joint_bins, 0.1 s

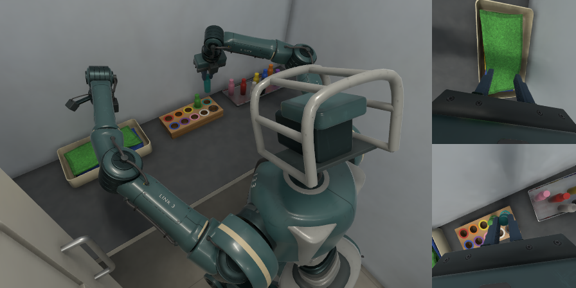R joints 114 36 -94 79 -93 94 -115, 586 -237 167, 35 -15 -93, -40 -92 0, 18. L joints 114 14 -106 44 -80 91 95, 647 189 154, 23 14 -96, 91 -39 16, 44. Torso joints 245. Base. Camera -73 391 781, 47 -47 -75, -72 -69 -2

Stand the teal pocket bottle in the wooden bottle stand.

125 130 127 132 126 124 131 28 128 128 128 128 128 128 128 102 128 128 128 128
